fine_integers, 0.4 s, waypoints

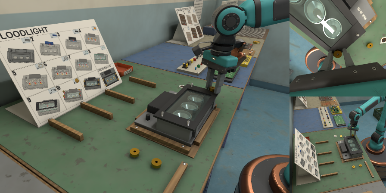R 408 302 93, 0 0 -100, 96 -26 0, 32. Camera 86 911 388, 66 -59 -47, -65 -76 4
40798,30240,9308,-24956,-19059,48,3234

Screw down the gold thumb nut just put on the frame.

40745,30212,9289,-12258,-28942,-43,3234
